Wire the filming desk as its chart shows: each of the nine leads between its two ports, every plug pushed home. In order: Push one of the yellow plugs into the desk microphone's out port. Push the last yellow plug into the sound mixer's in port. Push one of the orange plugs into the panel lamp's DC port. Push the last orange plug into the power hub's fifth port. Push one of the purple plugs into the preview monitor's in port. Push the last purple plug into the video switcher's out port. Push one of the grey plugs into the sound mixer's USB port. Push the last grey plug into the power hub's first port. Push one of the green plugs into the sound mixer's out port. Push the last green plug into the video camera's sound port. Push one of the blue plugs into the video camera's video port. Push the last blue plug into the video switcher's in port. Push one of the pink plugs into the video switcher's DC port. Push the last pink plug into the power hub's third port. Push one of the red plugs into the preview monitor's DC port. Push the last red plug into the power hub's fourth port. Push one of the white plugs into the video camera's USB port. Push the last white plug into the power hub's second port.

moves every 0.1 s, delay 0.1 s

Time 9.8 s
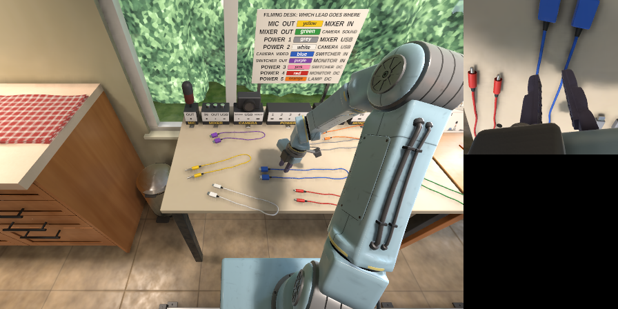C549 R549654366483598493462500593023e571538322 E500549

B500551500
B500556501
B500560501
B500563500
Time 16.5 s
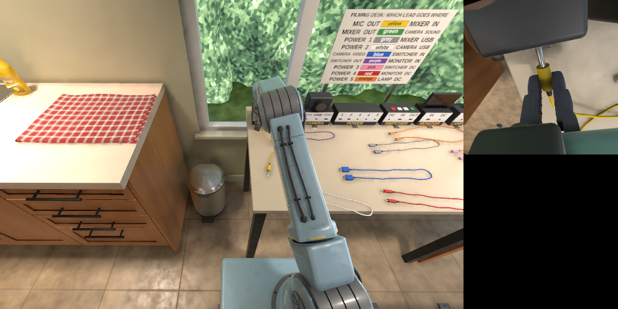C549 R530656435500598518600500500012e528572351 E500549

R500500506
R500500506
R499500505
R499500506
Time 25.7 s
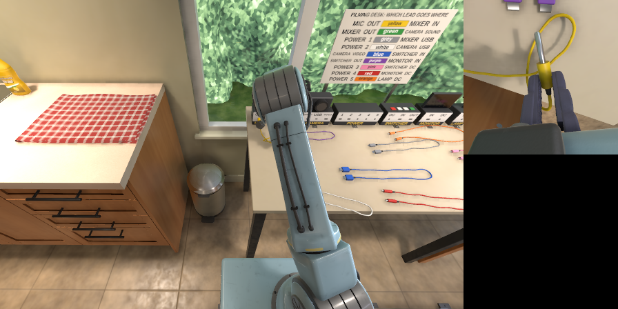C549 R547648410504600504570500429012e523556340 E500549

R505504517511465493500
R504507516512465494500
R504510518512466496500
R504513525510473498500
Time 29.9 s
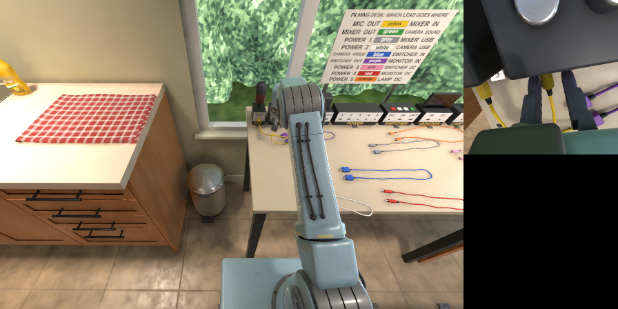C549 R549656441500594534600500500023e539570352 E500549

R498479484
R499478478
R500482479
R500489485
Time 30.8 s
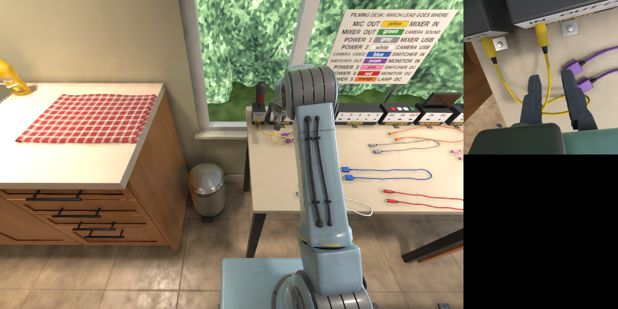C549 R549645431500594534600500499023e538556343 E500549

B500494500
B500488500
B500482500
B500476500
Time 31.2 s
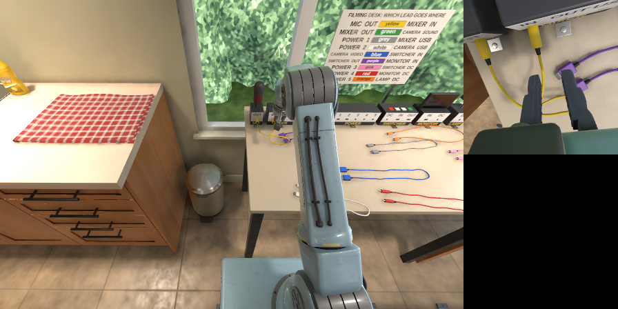C549 R549645431500594534600500499023e538556343 E500549

B500470500
B500464500
B499459500
B499455500
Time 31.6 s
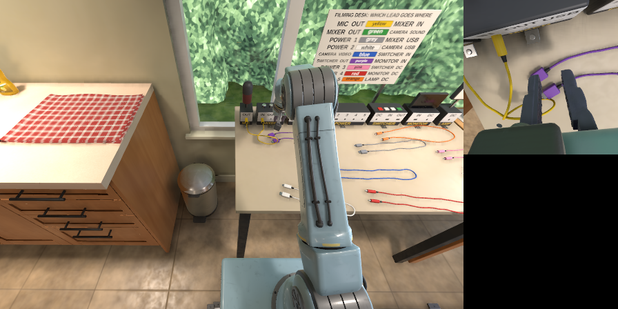C549 R549645431500594534600500499023e536556343 E500549

B500450500
B500446500
B500442500
B500439500
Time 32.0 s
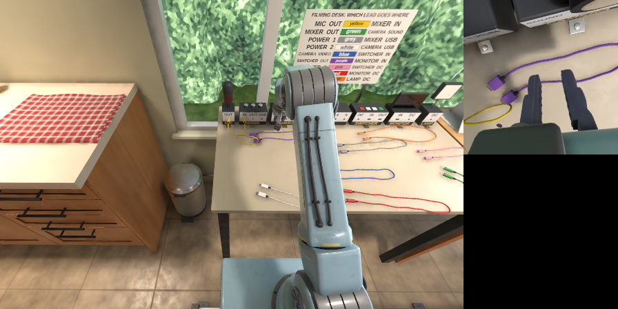C549 R549645431500594534600500499023e535556343 E500549

B500435501
B500434500
B499432500
B499430500
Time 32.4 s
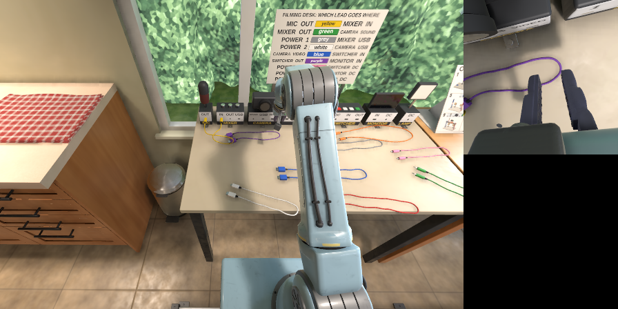C549 R549645431500594534600500499023e535556343 E500549

B500429500
B500431500
B500431500
B500431500
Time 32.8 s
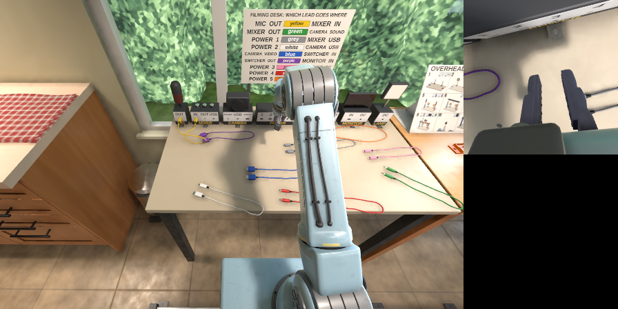C549 R549645431500594534600500500023e535556343 E500549

B499432500
B499435501
B500438501
B500440500
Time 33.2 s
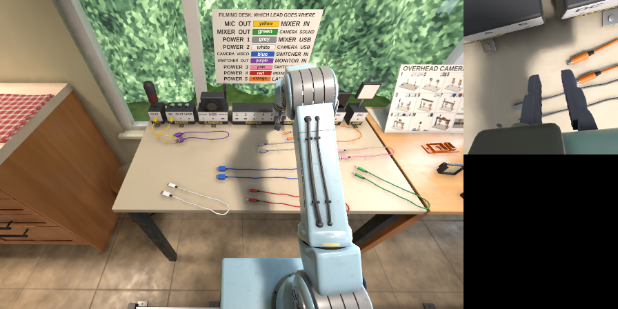C549 R549645431500594534600500500023e535556343 E500549

B500444500
B500448500
B499453500
B499456500
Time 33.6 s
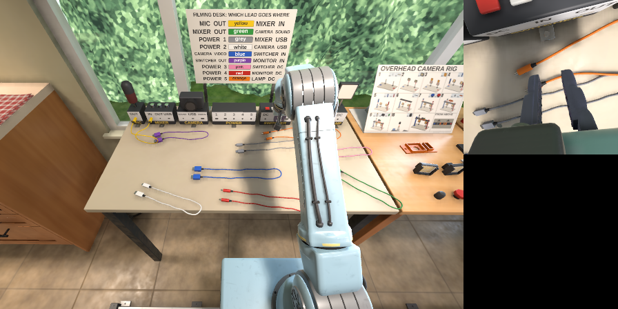C549 R549645431500594534600500500023e536556343 E500549

B500462500
B500467500
B500474500
B500480500
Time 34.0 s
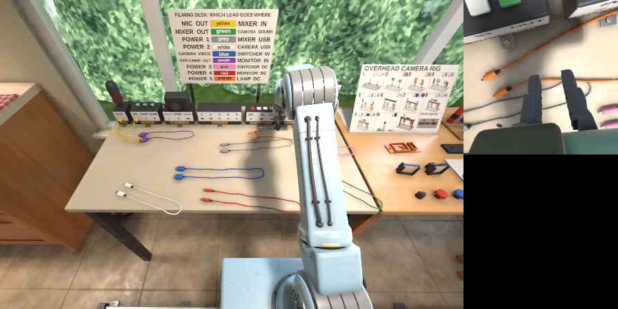C549 R548645431500594534600500500023e537556343 E500549

B500486500
B500491500
hold
hold
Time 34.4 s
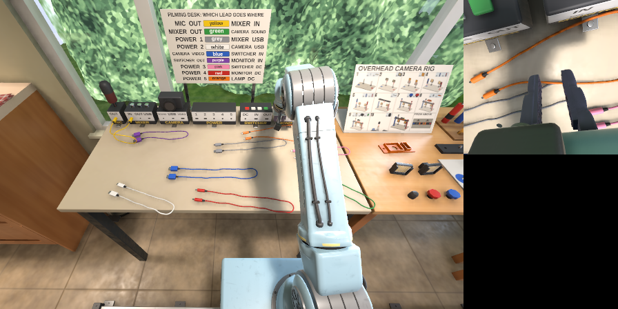C549 R548645431500594534600500500023e538556343 E500549

hold
hold
R500500497498495500500
R498501495496489500500
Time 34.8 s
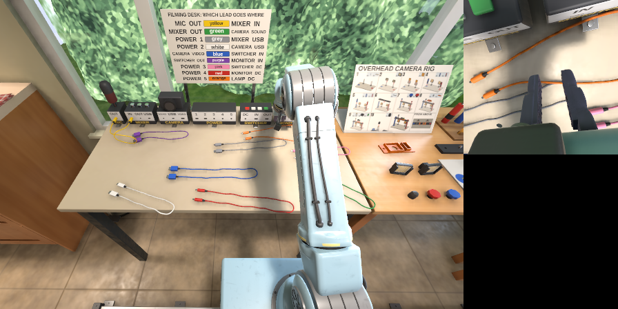C549 R548645431500594534600500500023e538556343 E500549

R495502492493482499500
R489503488491476498500
R487503486489471497500
R486503485488467495500
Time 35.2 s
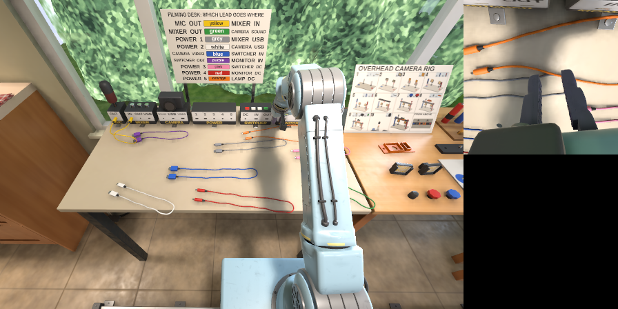C549 R545646426493597522595500531023e542557344 E500549

R486504485489466494500
R484504485491465494500
R484504489496463497500
R483504494500462501500
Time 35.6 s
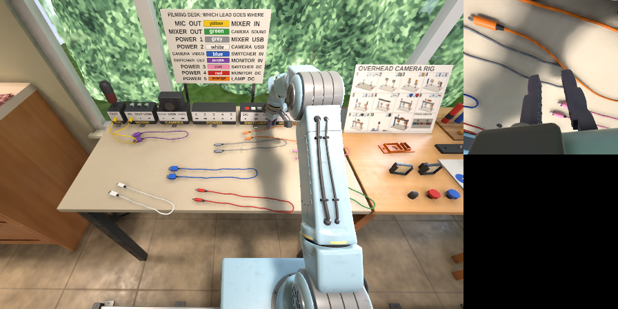C549 R539648420495600504566500575023e543559345 E500549

R485503499503463506500
R485503502504465510500
R486504503503467513500
R485504503501467513500
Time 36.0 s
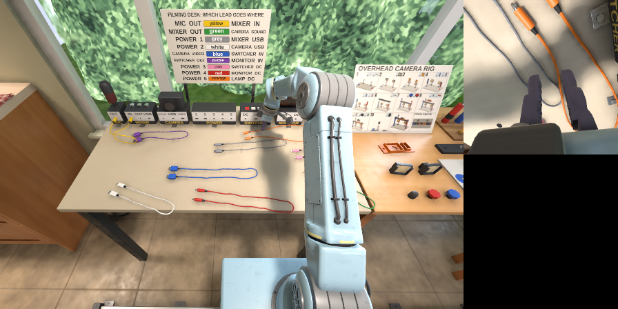C549 R532649420483599503516500599023e549560346 E500549

R484506502500471512500
R483508500499476510500
R484510497499485506500
R487509496
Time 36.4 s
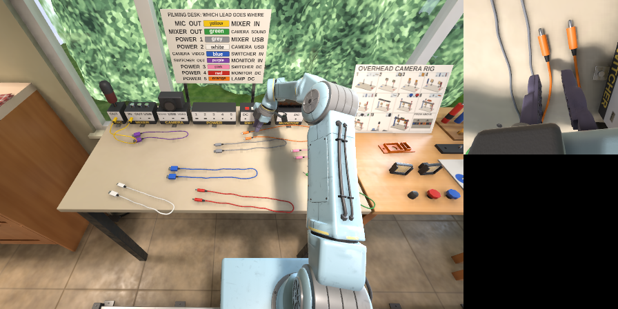C549 R524652420469595492476500597023e556569351 E500549

R492505497500499501500
hold
hold
hold
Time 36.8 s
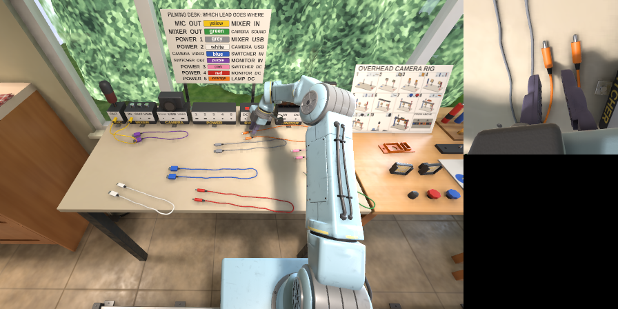C549 R522654419467594491473500596023e555571352 E500549

hold
hold
R499500500
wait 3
R496508499
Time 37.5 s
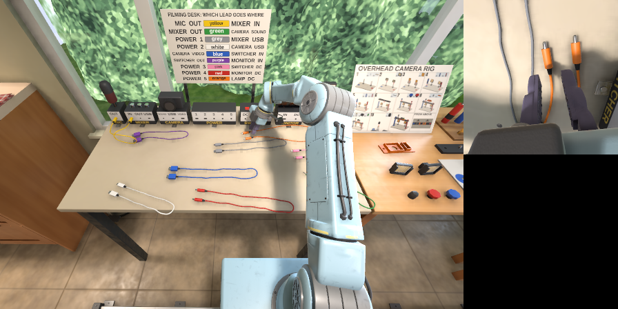C549 R521654419467594491473500596023e555570352 E500549

R492517498500501500500
R493520498
R498517500
R500514501
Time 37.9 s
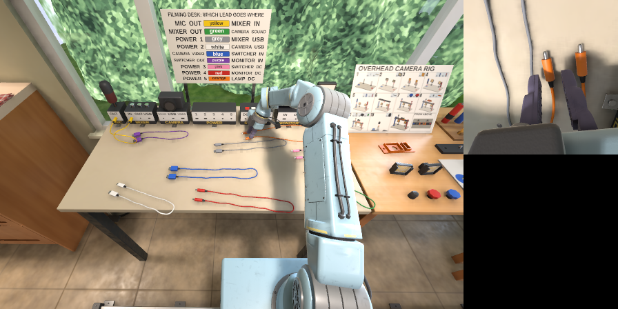C549 R519660418467594491474500597023e554573353 E500549

R500511502500500500477
hold
hold
R499500500
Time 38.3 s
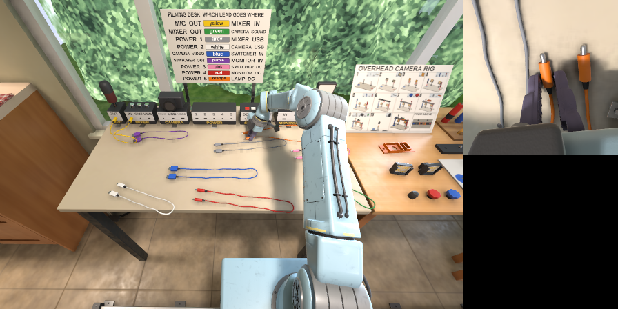C549 R519664419467594491474500597012e554576354 E500549

hold
hold
R500498500
R500491500
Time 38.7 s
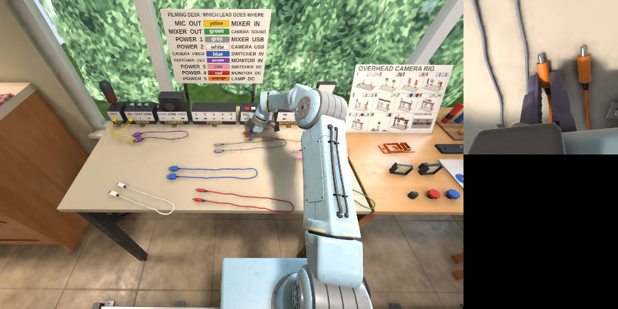C549 R519664419467594491474500597010e554576354 E500549

R502481500500501499500
R511471500500506497500
R521466500501513495500
R536471499501523492500
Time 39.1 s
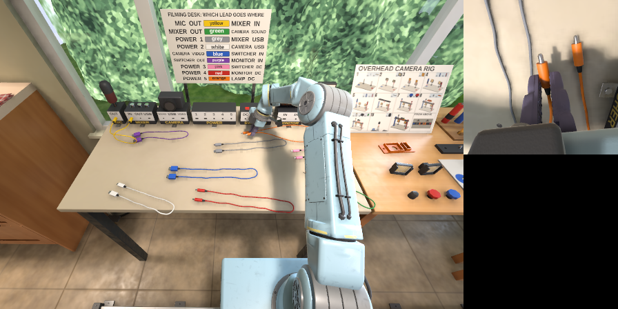C549 R522655419470595494481500598010e554571352 E500549

R548481499500531488500
R554489499498534487500
R554494499497534487500e493488493
R556498499496535489500e495496498
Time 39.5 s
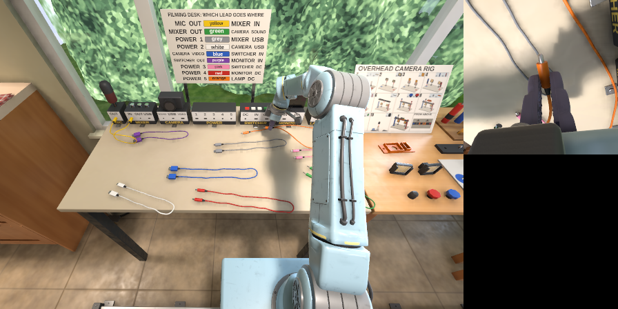C549 R543647419486599503527501596010e555559345 E500549

R557500501497537493500
R559502504500538499500
R558503506504537503500
R556504508508535505500
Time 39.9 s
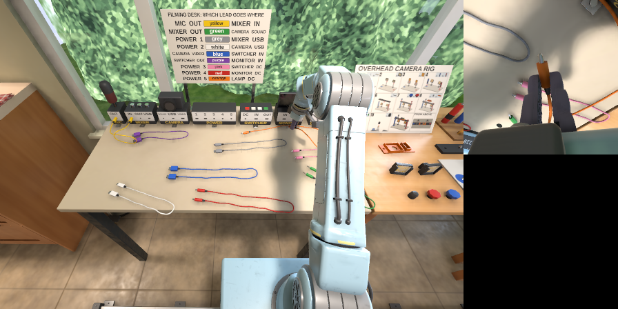C549 R568647420494600506575500567010e557559345 E500549

R553506509510534506500
R553509509512534505500
R550510511512532503500
R539512519510525501500
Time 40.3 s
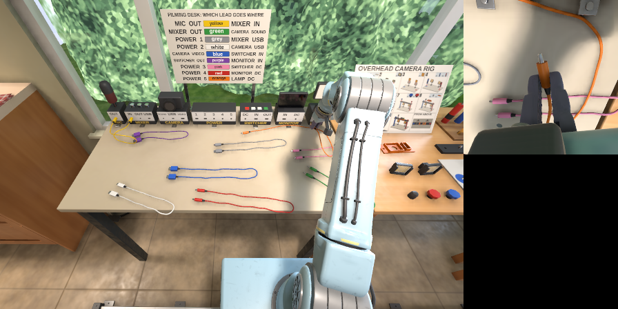C549 R592650424495597525598500520010e569561344 E500549

R524515528507516500500
R512513527503508500500
R503508519501502500500
R499503510
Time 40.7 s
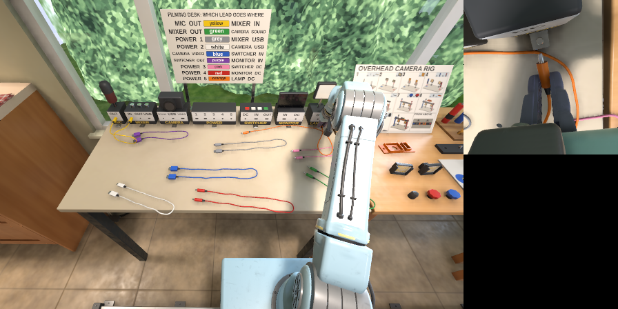C549 R602656434500594533600501499010e573571348 E500549

hold
hold
hold
R500500501
R500500503500499500500
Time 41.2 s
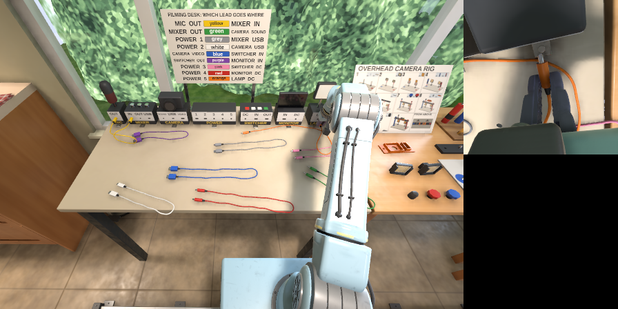C549 R602656435500594533600500499010e573574350 E500549

R500500505499498500500
R500500505
R499500505
R499500505
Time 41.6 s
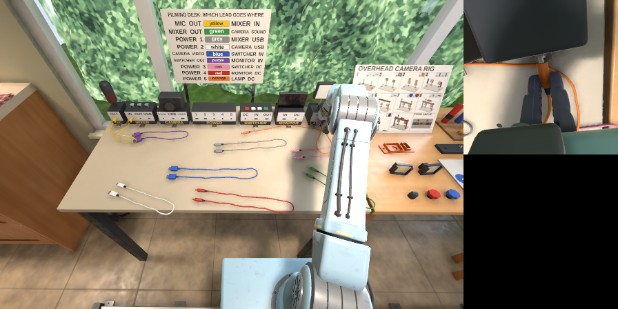C549 R602656437499595532600500501010e573576351 E500549

R500500506
R501500506
R499499506
R500500507
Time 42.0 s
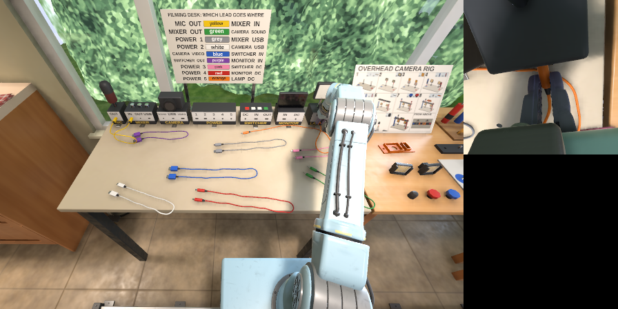C549 R602656439499595532600500501010e573579352 E500549

R499500508
R500500510
R499500510
hold
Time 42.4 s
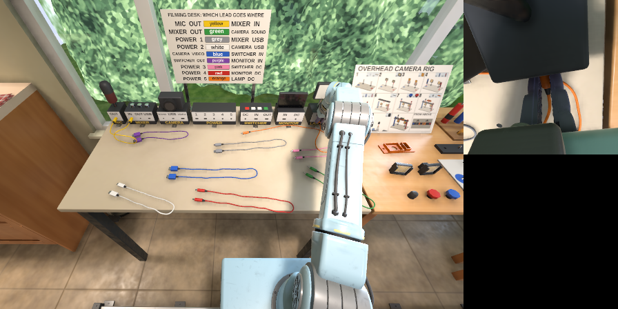C549 R602656441499595531600501501010e573582353 E500549

hold
R500500505
R500500503502499499510
R499500502
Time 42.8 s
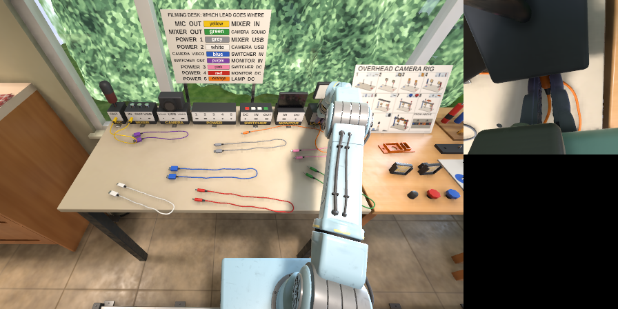C549 R602656441499595531600500500010e573582353 E500549

R499500502502500500500
hold
hold
hold
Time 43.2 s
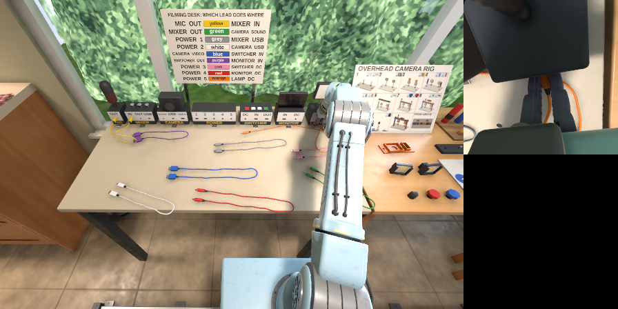C549 R602656441500595532600500500010e573581353 E500549

hold
hold
R500498499
R499491496
R498483490
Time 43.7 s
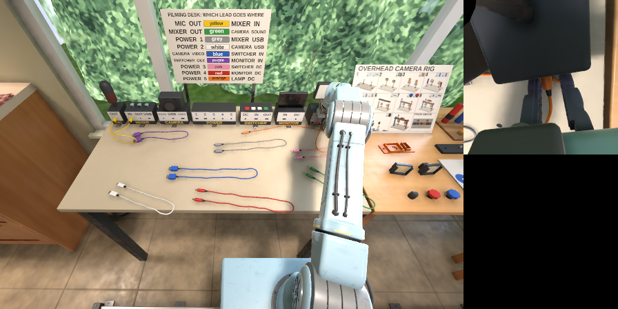C549 R601656441500595533600500501020e573581353 E500549

R493476478
R485475470499499500497
R465483476497499500500
R446495489495498500496
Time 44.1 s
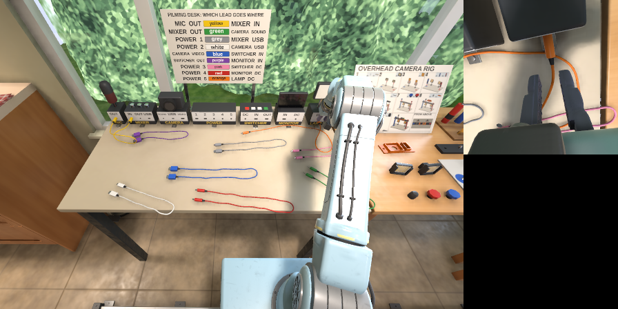C549 R598646433500594533600500501018e570566346 E500549

R436501495494498500500e457490502
R437501495494498499500
R436502496494498499500
R435502496495498500500
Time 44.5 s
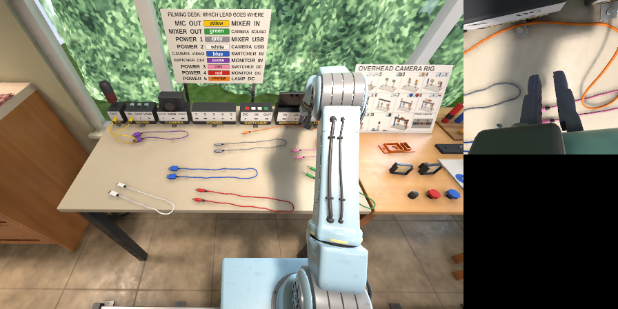C549 R573645429499597526600500504014e553559345 E500549

R437501496495498500500
R437501495495498500500
R436502496495498500500
R437502496495497499500
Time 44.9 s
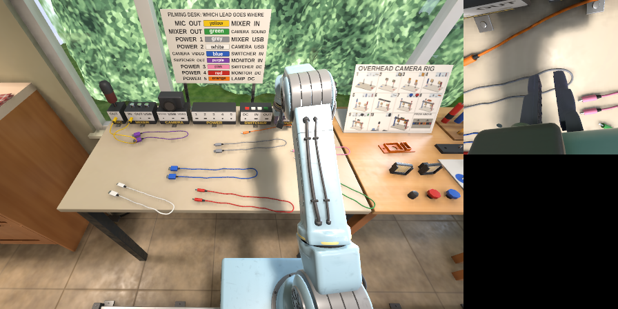C549 R545646427499598518600500506014e537559345 E500549

R444507499496498499500
R452512502497499500500
R465513504
R480511504
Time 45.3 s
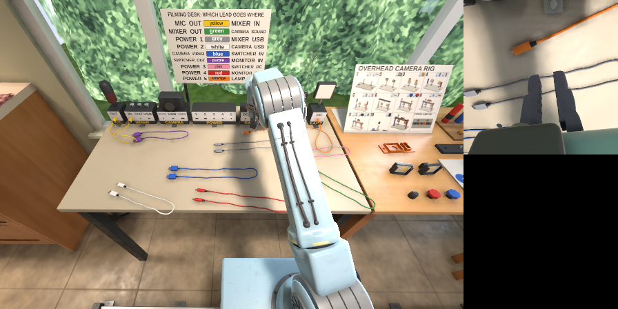C549 R520649426499599512600499509014e523564346 E500549

R492506502
R497502501
hold
hold
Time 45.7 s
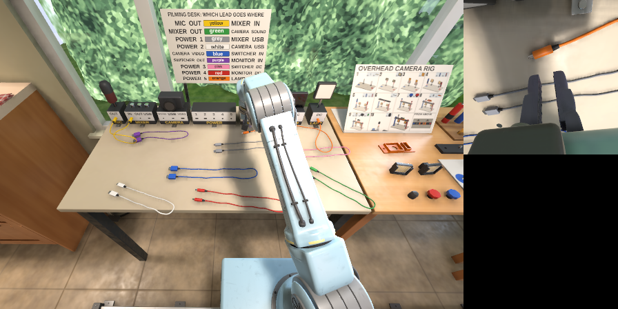C549 R514652427499599512600500509014e520567347 E500549

R500505507503502500500
R500511515506504500500
R500518520508506501500
R501522520509507501500
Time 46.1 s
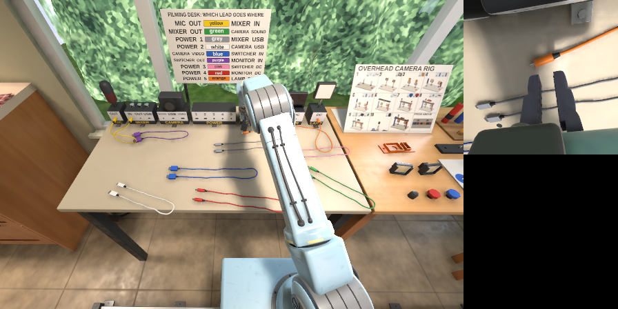C549 R514654430500599516600499506014e520569348 E500549

R501522513506505500500
R499518503
R500510493498500500500
R500505486495500500500
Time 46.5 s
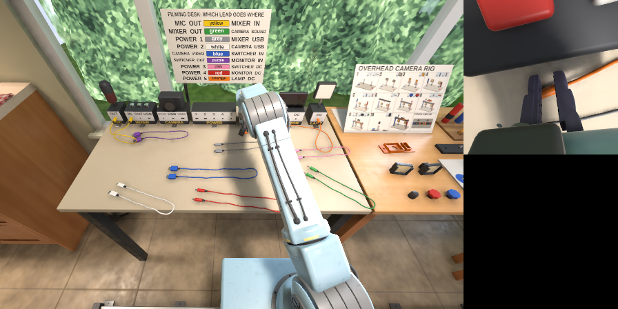C549 R514663436500597524600500500014e519576351 E500549

R500501483494500500500
R499500482493500500500
R500500483493500500500
R500500484493500500500
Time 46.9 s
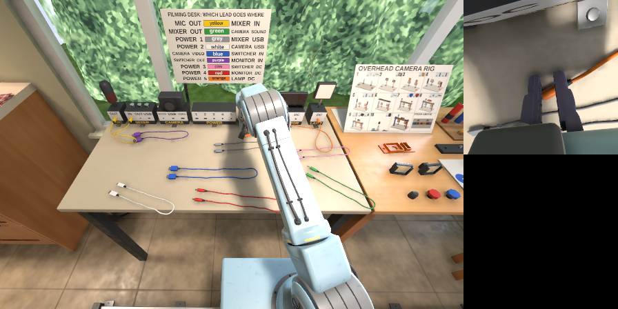C549 R514664429500599516600500500014e518573350 E500549

R500492488495500500500
R500483492497498500500
R501480495497487500500
R503482496497475500504
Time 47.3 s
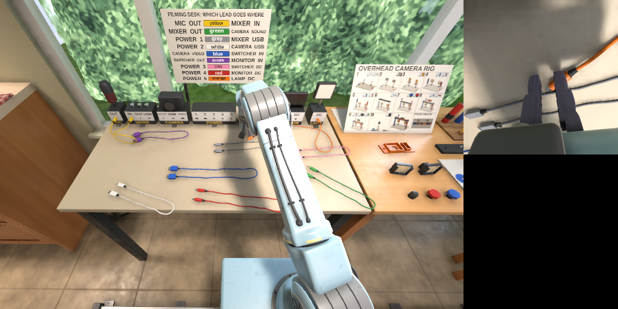C549 R514660423500600509600500501014e519570348 E500549

R504488496498465500500
R504494495498459500505e514494500
R504498496500458500500e516494500
R503498495503459502500e522490499
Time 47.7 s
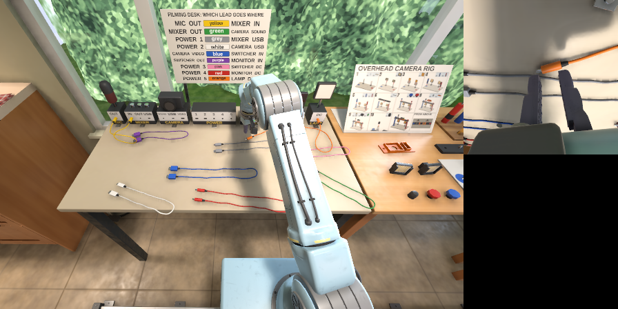C549 R516655422498600504587500548020e525566347 E500549

R504497495504459505500e528490499
R504498496504460507500e531494501
R504498497504462510500
R503498498503465512500
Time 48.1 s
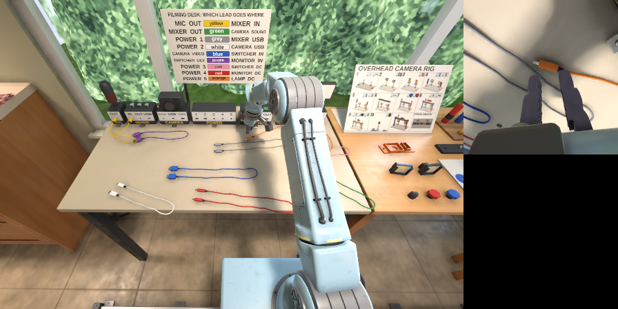C549 R517654420490599505550500587020e536562347 E500549

R503499499502469512500
R502499499501473510500
R504500497500481507500
R504503496499490505500
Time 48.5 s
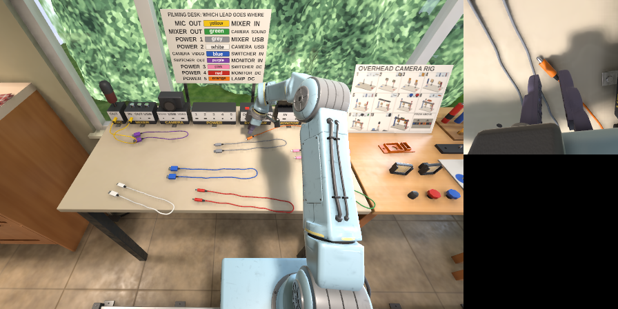C549 R518653419471596499495500600020e550566349 E500549

R503502498500495503500
R501501499
hold
hold
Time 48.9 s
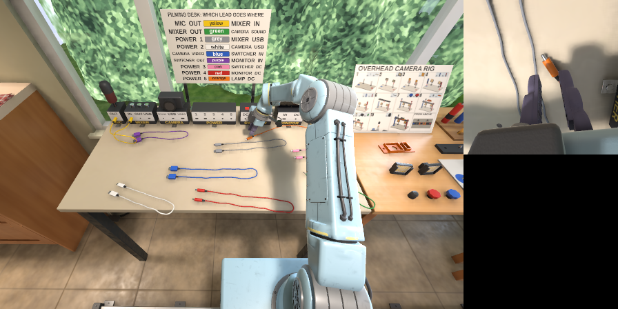C549 R519654418467594495485500599020e554567350 E500549

R502500501500495499500
R504500501500488499500
R505500501499481500500
R507500501499477500500
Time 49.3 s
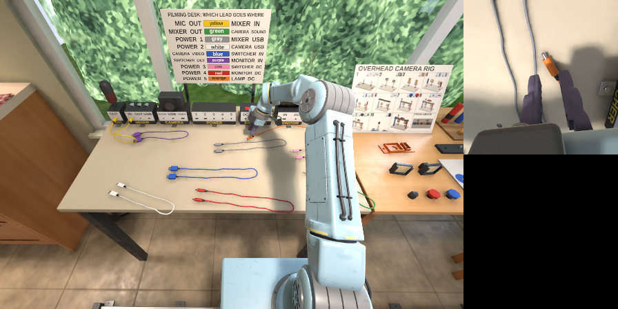C549 R520654418468594493477500597020e554569351 E500549

R506501501500480500500
R505501501500487500500
R504501500500494500500
hold
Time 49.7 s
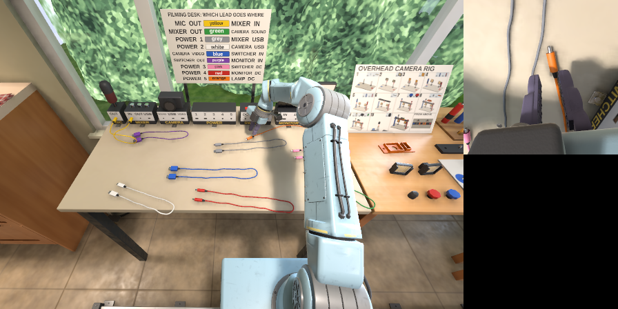C549 R523654418471594483450500587020e555574353 E500549

R500500500
hold
R499501501
R496508502
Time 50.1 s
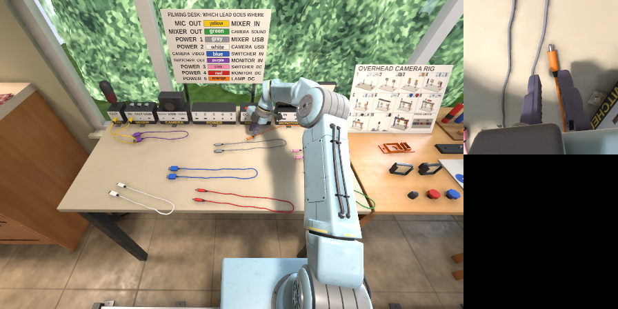C549 R523654418472594483449500586020e555574354 E500549

R494515503
R495518503
R498517502
R499513502
